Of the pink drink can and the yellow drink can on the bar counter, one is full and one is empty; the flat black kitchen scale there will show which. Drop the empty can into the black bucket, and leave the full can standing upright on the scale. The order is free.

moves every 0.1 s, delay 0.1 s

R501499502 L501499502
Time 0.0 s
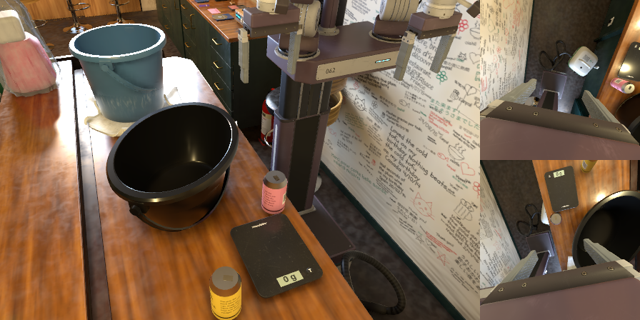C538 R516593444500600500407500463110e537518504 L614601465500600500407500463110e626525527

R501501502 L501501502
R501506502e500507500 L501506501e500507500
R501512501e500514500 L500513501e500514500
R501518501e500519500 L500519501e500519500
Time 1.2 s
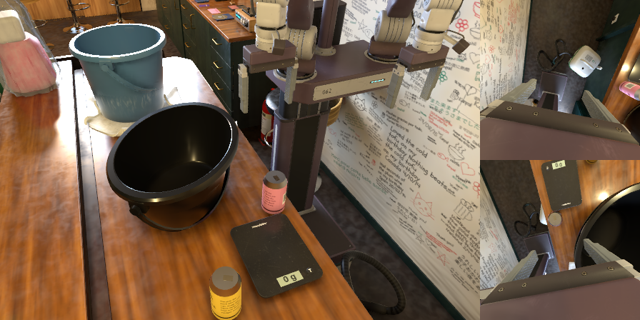C538 R516615444500600500407500463110e537539504 L614624465500600500407500463110e626546527

R501520502e500521500 L501520501e500521500
R501519502e500521500 L500519502e500521500
R501519502e500521500 L500519502e500521500
R500520501e500521500 L501520501e500521500
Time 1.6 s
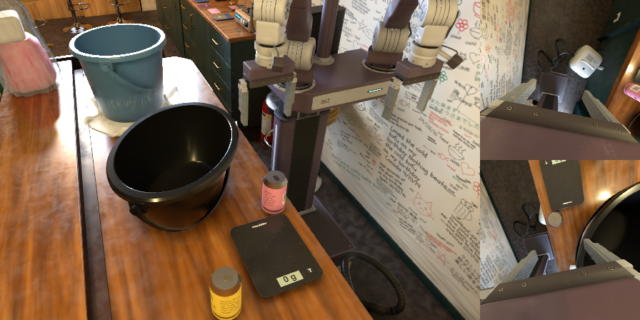C538 R516624444500600500407500463110e537548504 L614633465500600500407500463110e626555527

R500518501e500521500 L501518501e500520500
R501512501e500520501 L501513501e500519501
R501505502e500512501 L500506502e500511501
hold
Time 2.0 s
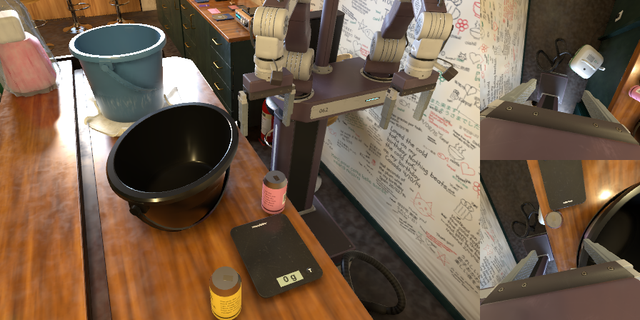C538 R516630444500600500407500463110e537556504 L614639465500600500407500463110e626562527

hold
L501500501
R501500501
hold
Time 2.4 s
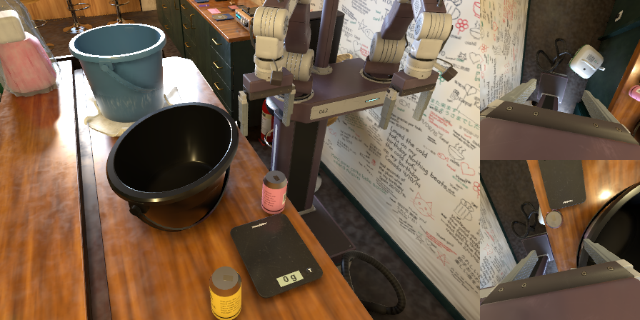C538 R516630444500600500407500463110e537556504 L614639465500600500407500463110e626562527

R505498497499503500500
R511496493498506500500
R515499491497511499500
R515503491496515499500
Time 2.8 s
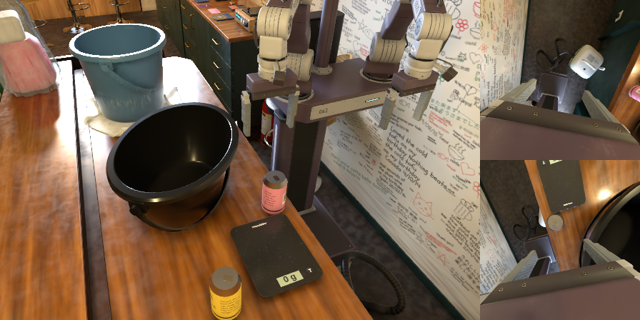C538 R520630441500600498404500471110e538556504 L614639465500600500407500463110e626562527

R512508492496518499500
R510512493496518499500
R508514494495518500500
R507515495495518500500
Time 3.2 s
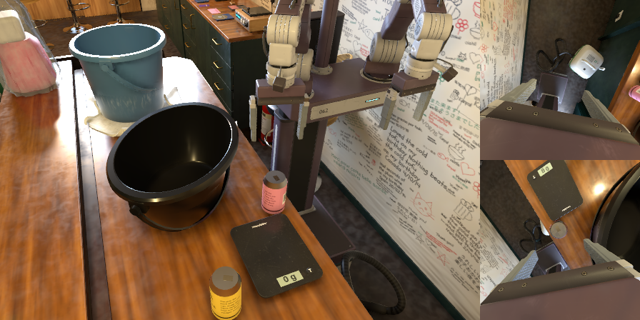C538 R524635437500600492400499498110e540556504 L614639464500600500407500463110e626562527

R506515497495518500500
R504516498495518500500
R504516498495518501500
R504516497495518501500
